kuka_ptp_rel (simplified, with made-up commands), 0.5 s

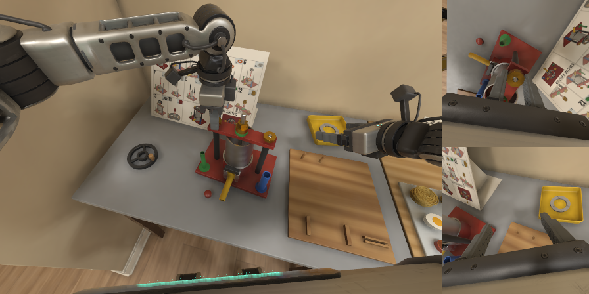R joints 67 98 -94 134 32 -29 55, 402 -332 177, 73 17 -66, 24 -97 0, 89. L joints 88 10 -89 85 -92 90 153, 444 -15 199, 0 0 -100, 98 -19 0, 29. Torso joints 464. Base. Head -4 54. Camera 113 -5 528, 59 -4 -81, -7 -100 0

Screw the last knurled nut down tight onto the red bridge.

L: PTP_REL {A1 0.26, A2 0.05, A3 -0.34, A4 0.08, A5 0.21, A6 -0.38, A7 -37.20}
L: GRIP(0.0)
